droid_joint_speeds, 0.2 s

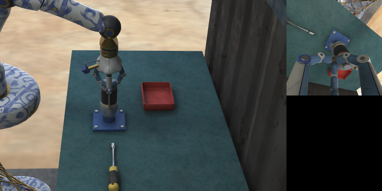R joints 26 30 46 96 -17 64 -90, 509 93 180, -5 10 -99, -42 90 11, 11, tips 0 -14 132, 11 7 132, -12 7 132. Torso joints 524. Base. Camera 1089 -1169 1113, -28 77 -57, 93 36 4

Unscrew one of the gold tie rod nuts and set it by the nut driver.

[-0.31, -0.18, -0.49, 0.06, 0.33, -0.12, 1.82, 0.92, 0.000, 0.000, 0.000, 0.000, 0.000, 0.000, 0.000, 0.000, 0.000, 0.000, 0.000, 0.000, 0.00]
